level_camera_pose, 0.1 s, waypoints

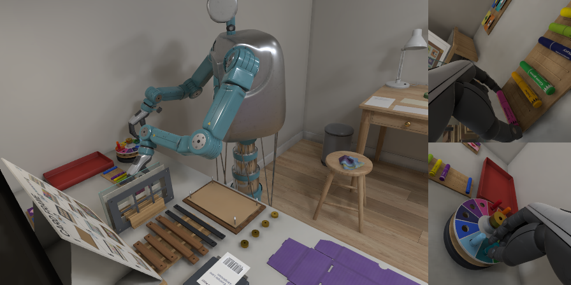R -423 588 1268, -3 100 0, -92 -3 -38, 1, tips 15 40 124, 24 57 126, 6 54 125. L -341 658 916, 17 97 -15, 66 0 75, 44, tips 15 -6 125, 15 -86 125, 7 -43 68. Base. Camera 1496, -3 46 89, 100 8 0
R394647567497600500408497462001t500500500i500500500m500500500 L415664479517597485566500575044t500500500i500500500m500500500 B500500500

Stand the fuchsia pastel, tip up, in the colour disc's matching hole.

R394647567497600500408498462000t500501500i501498500 L415661479516597485567500575029t501487500i501513500m500500497
